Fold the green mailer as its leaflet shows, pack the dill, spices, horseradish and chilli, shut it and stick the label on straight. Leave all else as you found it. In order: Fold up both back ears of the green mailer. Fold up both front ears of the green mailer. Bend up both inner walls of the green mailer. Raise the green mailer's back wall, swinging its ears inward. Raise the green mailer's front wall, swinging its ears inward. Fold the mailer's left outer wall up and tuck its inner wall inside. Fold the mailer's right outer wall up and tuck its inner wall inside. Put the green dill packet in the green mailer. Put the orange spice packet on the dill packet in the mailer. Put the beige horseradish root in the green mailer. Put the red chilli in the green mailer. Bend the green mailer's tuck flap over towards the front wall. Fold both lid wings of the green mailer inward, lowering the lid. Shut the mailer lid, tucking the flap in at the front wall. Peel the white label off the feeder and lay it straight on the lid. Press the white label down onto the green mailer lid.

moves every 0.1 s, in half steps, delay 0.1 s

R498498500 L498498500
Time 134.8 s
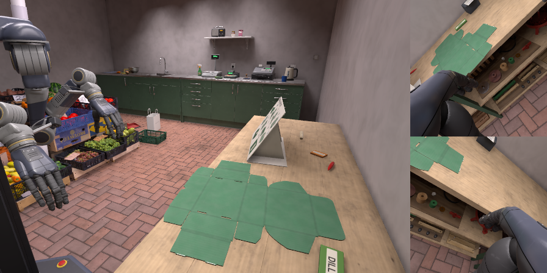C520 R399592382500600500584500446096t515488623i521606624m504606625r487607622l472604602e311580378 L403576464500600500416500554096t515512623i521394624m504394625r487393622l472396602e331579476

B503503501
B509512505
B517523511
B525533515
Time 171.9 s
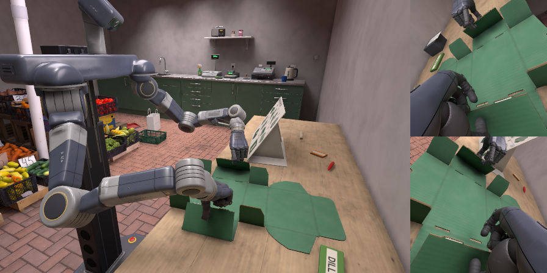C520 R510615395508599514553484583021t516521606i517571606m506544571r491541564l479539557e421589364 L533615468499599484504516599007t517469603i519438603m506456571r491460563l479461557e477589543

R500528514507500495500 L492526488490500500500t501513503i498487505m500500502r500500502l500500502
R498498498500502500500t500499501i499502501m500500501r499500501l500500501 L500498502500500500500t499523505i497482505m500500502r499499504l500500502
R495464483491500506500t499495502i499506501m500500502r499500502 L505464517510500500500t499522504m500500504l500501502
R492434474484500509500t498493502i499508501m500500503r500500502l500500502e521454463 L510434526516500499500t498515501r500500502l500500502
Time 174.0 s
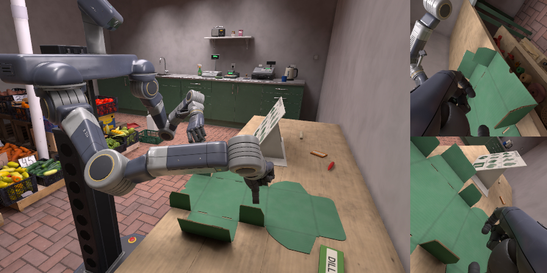C520 R541594390528595511525482595031t515515607i516578608m506544574r490540566l479539559e449566366 L498594473538589475534511593031t516484607i516422607m506456574r490460566l479461560e450601549

hold
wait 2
Lt500500501i500499502m500500501
R498498500 Lt501504508i500493510m499499512r500501505l500500501
Lt501513515i502483516m498491532r499498525l501503513
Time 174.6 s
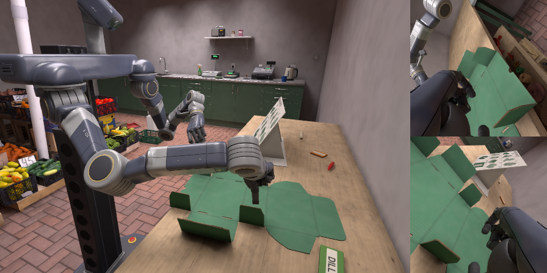C520 R541595390528595511525482595031t515515607i516578608m506544574r490540566l479539559e449566366 L498594474538589475534511593033t516485610i516419612m506457578r490460568l479461560e450601549

Lt498522514i504479513m498462546r497473549l499491537
Lt499522507i505485506m498441536r496441548l495459546
Lm500449516r498442527l492433526
Lt500506499i502496499m501475501r501466506l492446504
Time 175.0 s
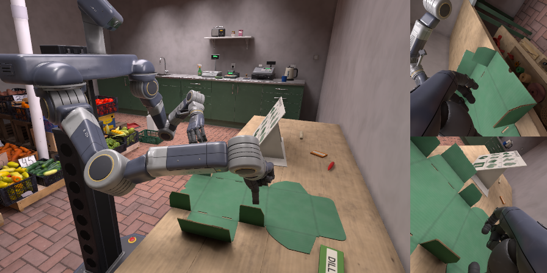C520 R541595390528595511525482595031t515515607i516578608m506544574r490540566l479539559e449566366 L498594474538589475534511593090t515509624i520397625m503410626r487420623l476437607e450601549

Li501497499m500491499r501484498l499477495
Lm500497500r500491498l500493496
Ll501497498
hold
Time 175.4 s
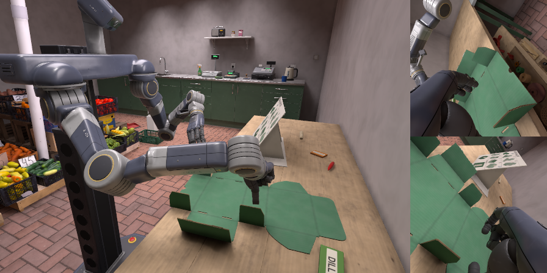C520 R541595390528595511525482595031t515515607i516578608m506544574r490540566l479539559e449566366 L498594474538589475534511593096t515512623i521394624m504394625r487393622l472398604e450601549

hold
Rt501498504i500504506m500500505r500499502
Rt502491513i501513515m499504523r500499516l501498506
Rt500482516i502521515m498526543r498512541l500502529
Rt499478511i504518509m498551543r496545552l497527546
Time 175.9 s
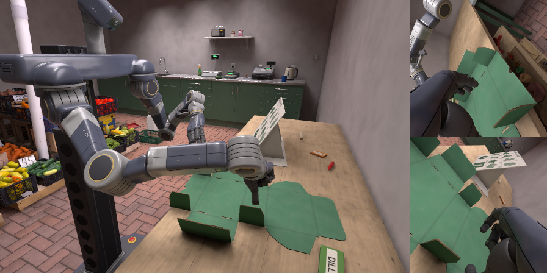C520 R541595390528595511525482595043t517509617i516589620m506545591r490538577l479537564e449566366 L498594474538589475534511593096t515512623i521394624m504394625r487393622l472398603e450601549

Rt501483503i504509502m499556524r497559537l493557537
Rt499492500i503505500m500532506r500551512l494558513
Rt499496499m500516499r501525500
Rr501512498l499516494
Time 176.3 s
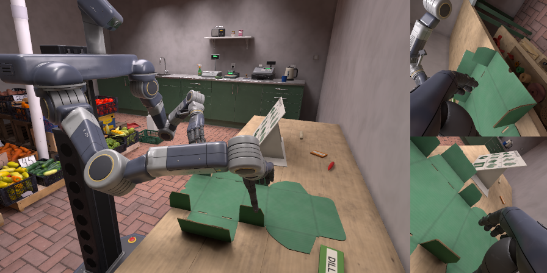C520 R541595390528595511525482595096t516489623i521604625m504602625r488602623l473598606e449566366 L498594474538589475534511593096t515512623i521394624m504394625r487393622l472398603e450601549

Rr500505499
hold
hold
R500520500501500504500t500505501i500490501m500493500r500494500l500495503 L493526503498502489500t500489502i500511502m500506500r500506500l500505503
R500540498503500509500t500511501i500484501m500487500r500488500l500490505 L489548504495502481500t500483502i500517502m500512500r500512500l500510505
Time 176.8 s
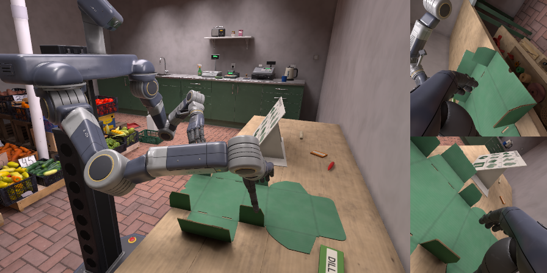C520 R541595390528595511525482595096t515488623i521605624m504606625r488606622l472603603e450566367 L498595474539589475535511593096t515512623i521394624m504394625r487393622l472398603e445603546

R500538498503500509500t500514501i500486501m500487500r500488500l500490505 L487542502495500483500t500485501i500515501m500512500r500512500l500510505e402538432
R500524500503500505500t500513500i500488500m500488500r500489500l500489503 L492526501496500487500t500489500i500511500m500512500r500512500l500511503e434520448
R500518500501500504500t500512500i500488500m500488500r500488500l500489502 L500516498497502485500t500490500i500511500m500512500r500512500l500511502e466498508
R500518500501500504500t500513500i500489500m500488500r500488500l500487501 L505514497497502485500t500487500i500511500m500512500r500512500l500513500e492460602
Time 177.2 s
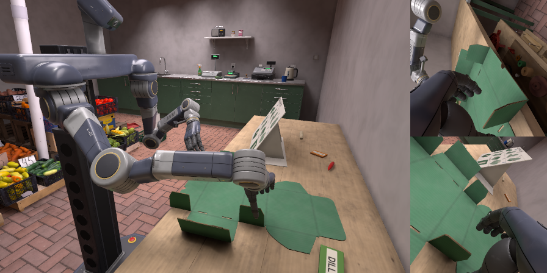C520 R541603390522597513526481595068t515504624i521586625m504589625r488591622l472588609e452566369 L497603474550582471537510593067t515493625i521414626m504410625r487409622l472412609e429608537

R502518500t500512500i500488500m500488500r500488500l500488500 L495524503497500491500t500489500i500511500m500512500r500512500l500511500e501424655
R502524502502500502500t500511500i500490500m500488500r500488500l500490500 L491534505497500495500t500491500i500511500m500512500r500512500l500510500e495430619
R501532504501500504500t500510500i500495500m500490500r500489500l500497500 L498538500495500493500t500492500i500506500m500511500r500511500l500505500e496452568
R504534503t500502500i500497500m500495500r500495500l500497500 L509532494t500497500i500504500m500505500r500505500l500503500e511468541
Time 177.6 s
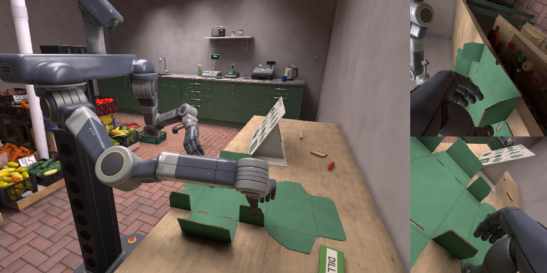C520 R542608390519597514526481594039t515519624i521571625m504573625r488575622l472574609e454565372 L497609474555577470538509592038t515480625i521428626m504426625r487425622l472427609e428595562

R504530501t500503500m500498500r500497500 L516526491m500501500r500503500e526478525
R502518502i500498500 L509516494t500494498i500505499m500502499e522488512
Rt501512497i500493498m500497499 Lt500498500i500501500m500502500
Rt500503500i500498500m500499500 Lr500501500
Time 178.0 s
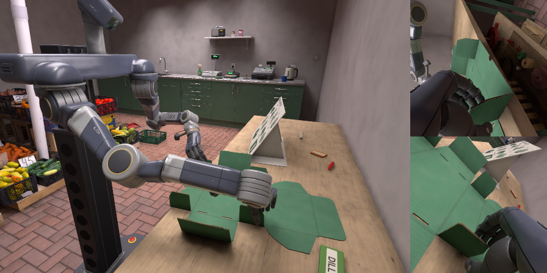C520 R543614390519597514527481594031t515523624i521569625m504570625r488570622l472572609e456566374 L500614472557577469538509592029t515475624i521433625m504430625r487429622l472428609e432592565

Rt500510498i500495499m500497499r500495500l500495500 L498498500t500499500i500503500m500502500r500503500l500503500
Rt499500501i500499501m500496501 Lt500498500i500502500m500502500r500505500l500505500
Rt500501500m500500501r500496500 Lt500491498i500505499m500502499
Rt501512497i500493498m500497499 Lt500498500i500502500m500502500
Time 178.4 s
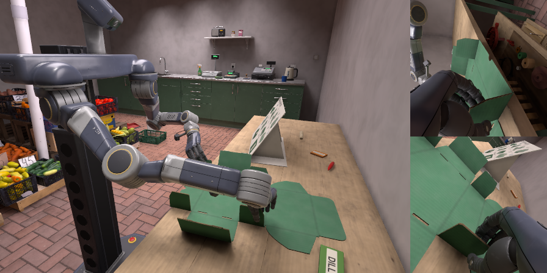C520 R543614390519597514527481594019t515531623i521564625m504567625r488567622l472568609e456566374 L500614472557576469538509592026t515474624i521434625m504432625r487432622l472431609e432592565

Rt500501500i500499500m500499500 Lt500493499i500505499m500502500r500501500
Rt501509498i500494499m500495499 Lt502483495i499510497m500505499
Rt499495502i500503501m500501501r500496500l500497500 Lt500498500i500502500m500504500r500504500l500503500
Rt500507498i500496499m500498499r500494500l500494500 Lt499502502i500501502m500504501r500505500l500506500
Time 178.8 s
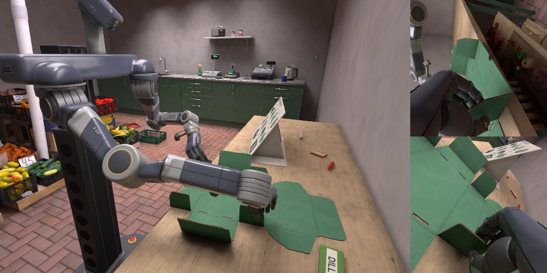C520 R543614390519597514527481594009t516537622i521560624m504563625r488565622l472567609e456566374 L500614472557576469538509592006t516460622i521443623m504436624r487435622l472433609e432592565

Rt499498502i500498501m500496501 Lt499510503i500494502m500503501r500505500
Ri500498501r500494500l501494500 Lm500505500r500505500l500506500
Rt500498502i500498501m500496501r500494500l501494500 Lm500505500r500505500l500506500
Rt500502501i500495500m500494500r500494500l500494500 Lt500501500i500499500m500505500r500505500l501506500
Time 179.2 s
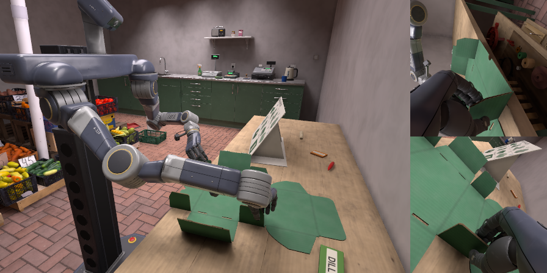C520 R543614390519597514527481594008t515536624i521558625m504560626r488558622l472559610e456566374 L500614472557576469538509592015t515469624i521437626m504441625r487442622l472441609e432592565

Rt500504500i500495500m500494500r500494500l500495500 Lm500505500r500505500l501505500
Rt500505500i500494500m500494500 Lm500505500r500505500
Rt500505500m500495500 Lt500492498i500504499m500502499r500501500l500499500
Rt501512496i500493497m500497498r500497499l500497500 Lt502479493i500512496m500504497l500499500
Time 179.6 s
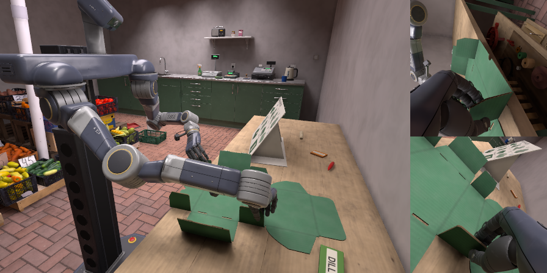C520 R543614390519597514527481594001t515538625i521554626m504554626r488551622l472554610e456566374 L500614472557576469538509592013t515470624i521437626m504447626r487447622l473446610e432592565

Rt503525489i499487494m500494496 Lt500495500i500505500m500502500r500501500l500501500
Rt505535481i499482490m501492494 Lt499506502m500499501
Rt504532482m501491494 Lt500498500i500498501m500501500r500500499l500500499
Rt504532483i499479490m501488494r500498500l500498500 Lt502481493i500508497m500506497r500500499
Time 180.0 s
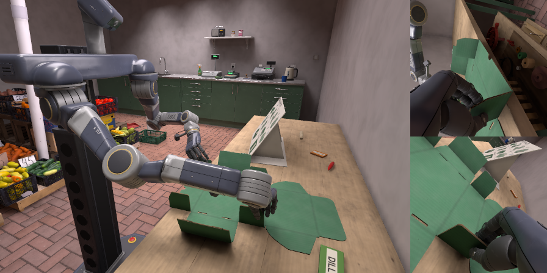C520 R543614390519597514527481594000t515542624i519554626m504554625r488548621l472551610e456566374 L500614472557576469538509592005t515464624i521443625m504448625r487449622l473447609e432592565

Rt505530484i501478490 Lt504468485i499515493m501510495r500501500l500501500
Lt504471485i499515493m501511494
R496498501498500498500 L498498500t503473486m501512494r500502500
R491494503496500489500 L506494499504500513500l500501500
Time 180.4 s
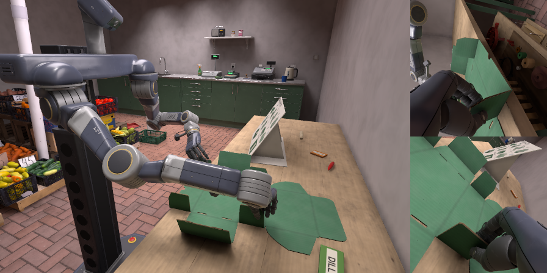C520 R543614390519597514527481595000t515542624i520554626m503554626r488547621l472549610e455566373 L500614472557576469538509592000t516458622i520445624m505447625r487449622l472447609e432592565

R483490505492500476500 L513488496510500526500r501505498
R479488506491500470500 L518486493511498532500
R477486506491500470500 L520488491511498532500
R476486508491500470500e440544485 L520488491511500532500
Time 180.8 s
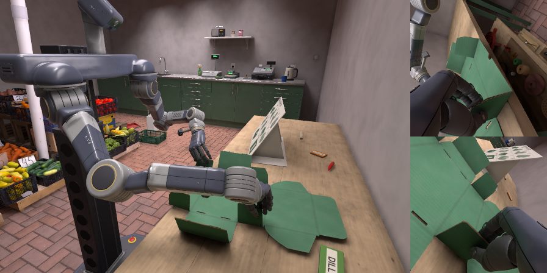C520 R540612391536593509523482596000t515542624i520554626m503554626r488547621l472549610e442577368 L502612471541588474536511593000t516459623i520446624m505448625r488450621l472448609e449591563

R476488510491500468500e441542491 L521488494512500533500
R476490512491500468500e443544500 L522490492511498532500i500512495m500512494
R476492512491498470500 L522492492511498532500
R474494512491498470500 L524494492511498532500
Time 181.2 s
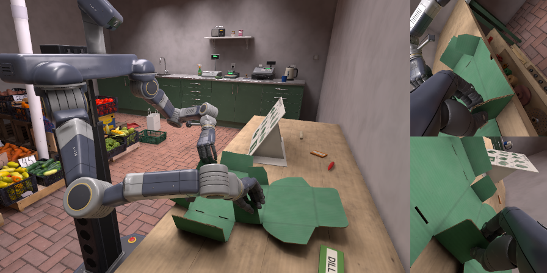C520 R536609392556583502520484597000t515542624i520554626m503554626r488547621l472549610e429587367 L506610470517597482534512593000t517460623i521447623m506448625r488450621l472448609e467585560

R474496512489498468500 L526498490511498532500
R474498512489498468500 L524500490511498532500t502471485i498510496
R474498512491498470500 L524502492512498533500
R476500512491498470500 L524506492512498535500
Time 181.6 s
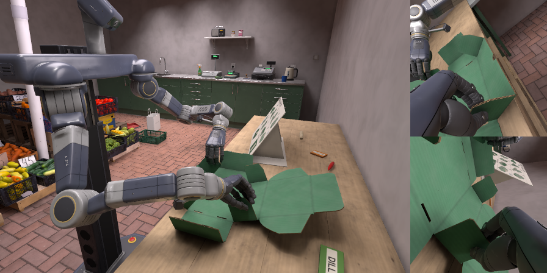C520 R532608393574567496517487598000t515542624i520554626m503554626r488547621l472549610e418597373 L511609468493599490531512594000t517460623i521447624m506448625r488449622l472448609e480578554

R476502512489498468500t504530485m502487493 L524508492510498534500
R474506512489498468500 L524510492511498532500
R476506512491498472500 L523512494513498531500
R484504509493498482500 L515510497509498520500
